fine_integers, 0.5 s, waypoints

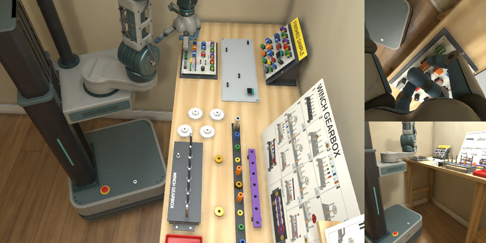R 429 82 850, 0 0 -100, 93 -36 0, 84, tips 0 -126 136, 18 0 156, 0 -23 110, -18 0 156. Base. Camera 114 -912 1725, 17 57 -81, 96 -29 -1
42884,8182,84998,-25857,-17804,-15,8423,0,-12642,13562,1804,0,15615,0,-2319,10955,-1786,0,15643,0,0,0

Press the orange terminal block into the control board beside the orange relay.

42873,8177,83791,-25857,-17807,-16,8422,0,-12631,13573,349,0,14826,0,-2307,10984,-318,0,14846,1,6,1
